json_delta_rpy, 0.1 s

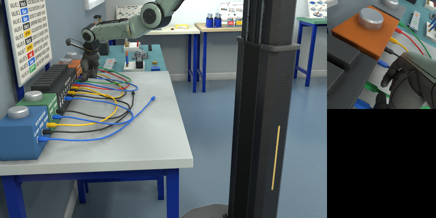R 519 -523 897, 25 16 -96, -25 -94 -23, 5, tips 22 39 128, 24 74 130, 8 52 88, -14 49 80. Base. Camera 667 1139 1357, -29 -89 -35, -95 32 -1

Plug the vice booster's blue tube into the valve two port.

{"arm": {"position": {"x": -0.1, "y": 0.4, "z": 1.0}, "grip": 0.05}}
